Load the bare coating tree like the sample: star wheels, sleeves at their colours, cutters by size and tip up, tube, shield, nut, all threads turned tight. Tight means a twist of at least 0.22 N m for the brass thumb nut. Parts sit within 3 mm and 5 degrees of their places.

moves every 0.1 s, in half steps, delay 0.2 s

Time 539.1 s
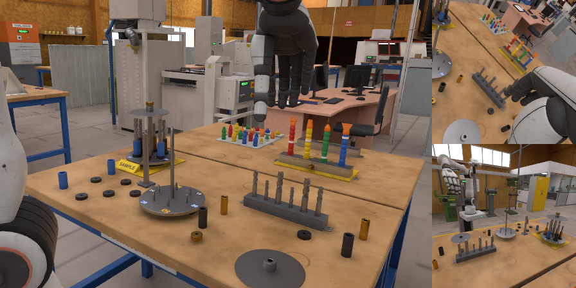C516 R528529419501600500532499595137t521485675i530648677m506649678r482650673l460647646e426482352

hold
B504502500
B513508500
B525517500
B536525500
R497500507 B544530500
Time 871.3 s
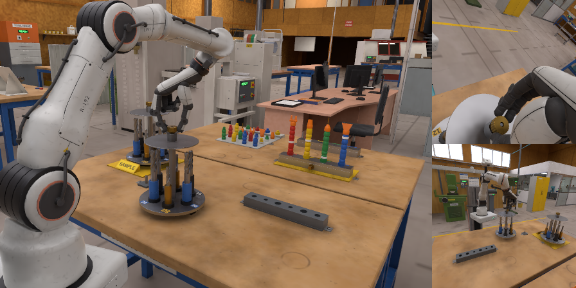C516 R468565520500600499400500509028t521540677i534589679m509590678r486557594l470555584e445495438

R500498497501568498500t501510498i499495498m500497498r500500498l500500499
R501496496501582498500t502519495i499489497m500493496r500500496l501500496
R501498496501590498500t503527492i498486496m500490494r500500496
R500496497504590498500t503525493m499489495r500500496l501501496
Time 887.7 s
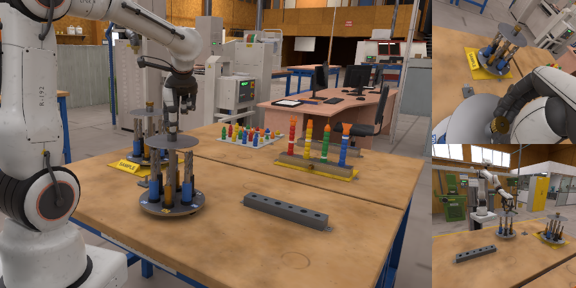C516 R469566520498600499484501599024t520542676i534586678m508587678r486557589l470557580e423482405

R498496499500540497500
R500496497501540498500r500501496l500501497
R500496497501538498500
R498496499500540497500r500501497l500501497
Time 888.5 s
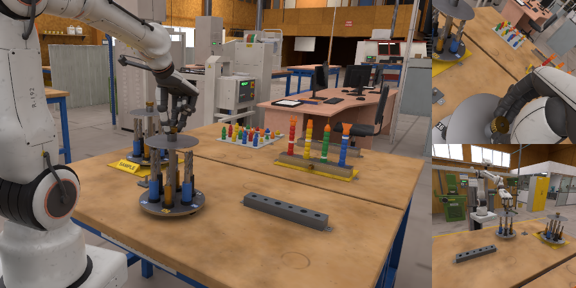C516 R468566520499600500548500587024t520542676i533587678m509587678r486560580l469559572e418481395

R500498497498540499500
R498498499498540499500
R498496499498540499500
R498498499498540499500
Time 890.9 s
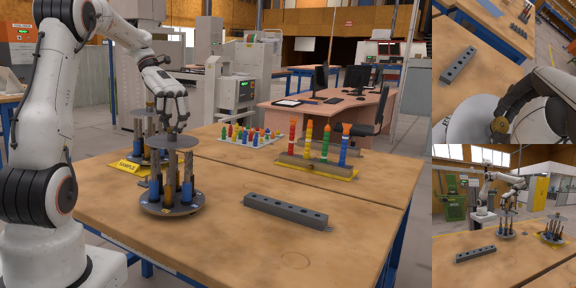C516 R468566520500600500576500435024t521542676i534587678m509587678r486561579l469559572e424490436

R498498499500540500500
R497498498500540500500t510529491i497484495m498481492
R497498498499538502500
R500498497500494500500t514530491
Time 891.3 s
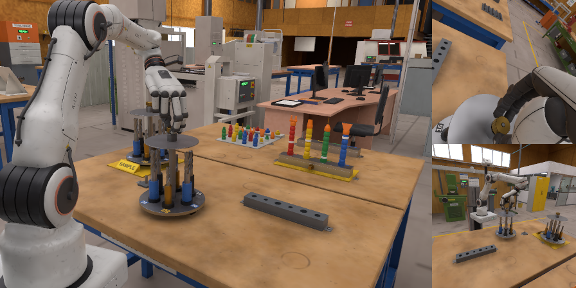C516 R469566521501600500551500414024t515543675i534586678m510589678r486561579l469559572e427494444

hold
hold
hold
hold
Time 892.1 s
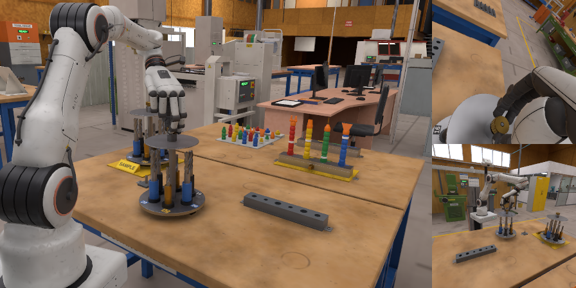C516 R468566520501600500547499412023t517543676i535586678m508587678r486561579l469559572e428495445

R500498500500514500500
R498498499500510500500
R498498499502508501500
R500498497502508501500
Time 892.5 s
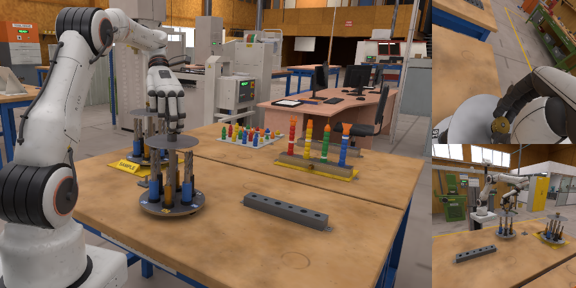C516 R469566520501600500537499407023t520543676i534585678m508588678r486561579l469559572e429497448

R500498497500498500500
hold
hold
hold
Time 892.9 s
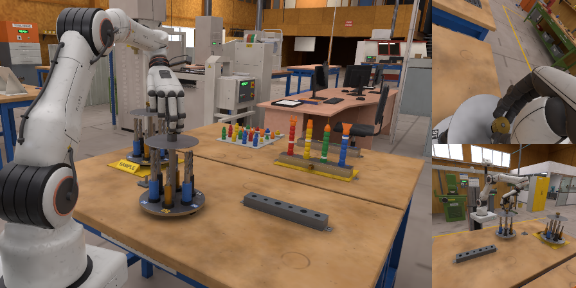C516 R469566520501600500537500407023t520542676i534585678m508588678r486561579l469559572e430497448

hold
Rt506516496i498492497m500491496
R500496497t500499500i500499500m500499500
Ri500501500m500501500
R500494497t500499500i500501500m500501500
Rt501499500i500502500m500502500
R500492497t500498500i500502500m500502500
R500482497t501492500i500512499m500509499r500498505l501498505
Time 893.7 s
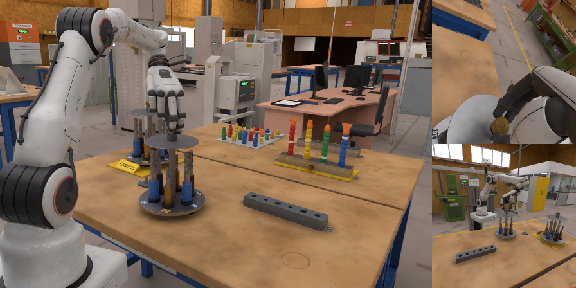C516 R469566520501600500537500407028t520540676i535587679m508590679r486561579l469559572e429497448

R500468497t501488500i499516499m500513499l500498505
R501460498500496500500t501484500i499518499m500516499r500498510l501497508
R501458498500490500500t501487500i499514500m500513500l500499505
R500468497500480500500t500493500r500500505l500500504
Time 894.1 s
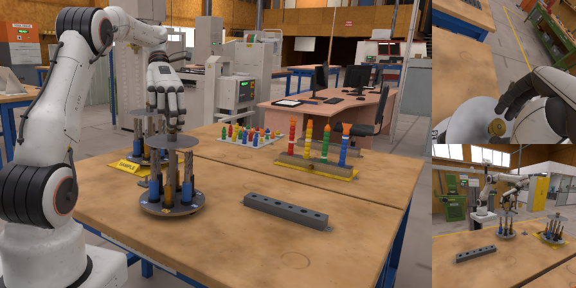C516 R468562520501600500536500407045t521533676i534598678m508599678r486559583l469558576e429497448

R500480497500470500500t500498500r500500503l501500502
R500492497500462500500r500500503l501500502
R501496498500460500500l501500502
R500498497500464500500r500499502l500500502
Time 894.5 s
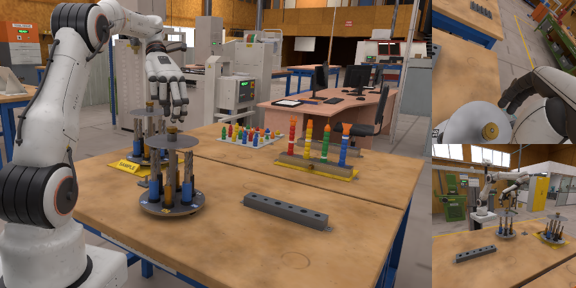C516 R468555520500600500550500413070t521521676i533612678m508611678r486558591l469556582e428495445

R500498497502472501500
R500498497503484500500l501499501
R501498496501496498500
hold
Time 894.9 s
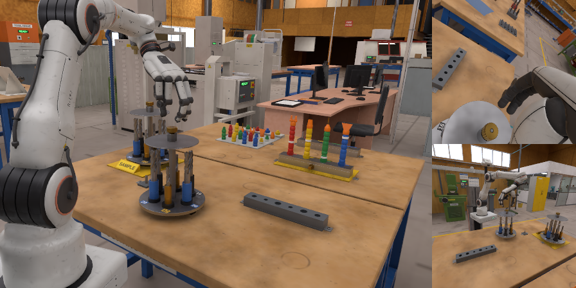C516 R468555520500600500571500430070t521521676i533612678m508612678r486557594l469556584e425491438

R501498498
R501496498
R499484494
R497470488
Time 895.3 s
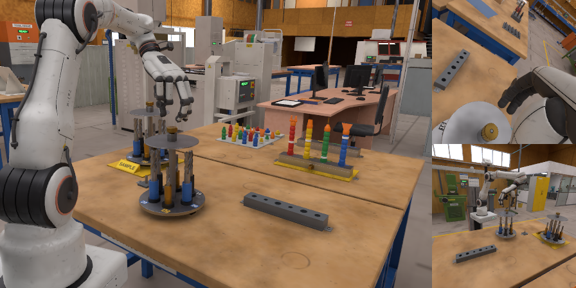C516 R468555520500600500572500431070t521521676i533612678m508612678r486557594l470555585e425490437

R488464470
R482462449
R474458430
R470454419
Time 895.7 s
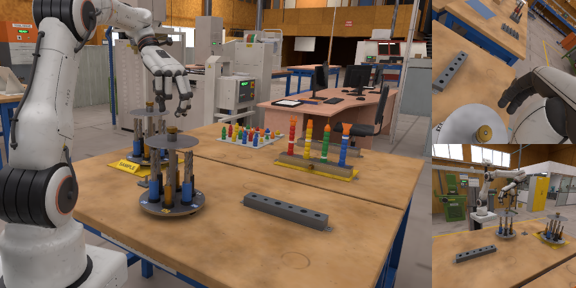C516 R467550518500600500572500431070t521521676i533612678m508612678r486557594l470555585e424489434

R468452415
R470454422
R476466440
R484478459
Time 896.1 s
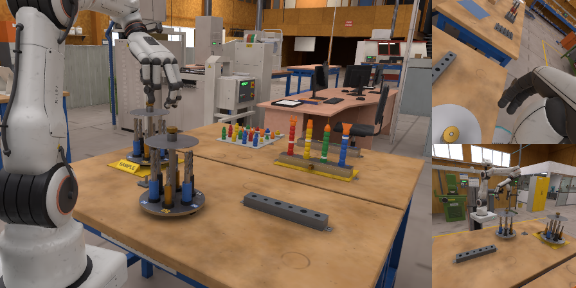C516 R462541504501600501572500431070t521521676i533612678m508612678r486557594l470555585e421483417

R493490479
hold
hold
hold
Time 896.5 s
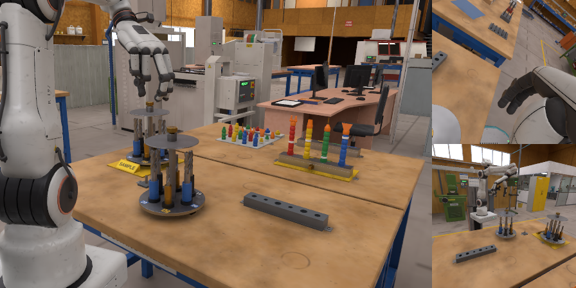C516 R457535493501600501572500431070t521521676i533612678m508612678r486557594l470555585e420482408

hold
hold
R504500498
hold
hold
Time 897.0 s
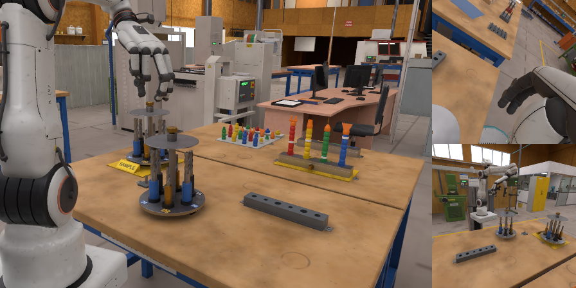C516 R457535492500600500572500431070t521521676i533612678m508612678r486557594l470555585e420482409

hold
hold
hold
hold
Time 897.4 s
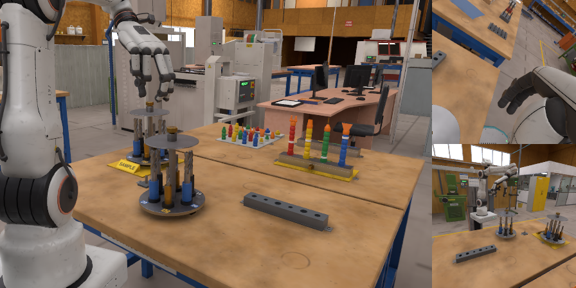C516 R457535492500600500572500431070t521521676i533612678m508612678r486557594l470555585e420482409

hold
hold
hold
hold
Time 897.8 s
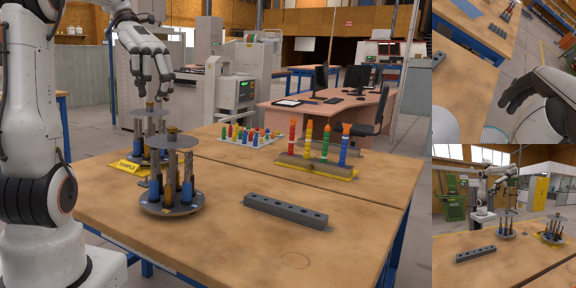C516 R457535492500600500572500431070t521521676i533612678m508612678r486557594l470555585e420482409

done
